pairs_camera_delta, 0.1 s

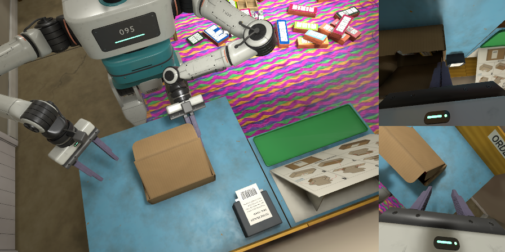R -260 128 762, 35 58 73, -52 77 -36, 65. L 35 67 863, 35 93 9, 93 -36 13, 2. Base. Camera 917, -9 -44 -89

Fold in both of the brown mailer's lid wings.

R: position x=+18 y=-10 z=-6 rotation rx=+2.0 ry=-7.4 rz=-10.0 | L: position x=+0 y=+1 z=+1 rotation rx=+0.8 ry=-0.4 rz=+0.2 grip=+2 | base forward=+0 left=+0 turn_left=+0.0
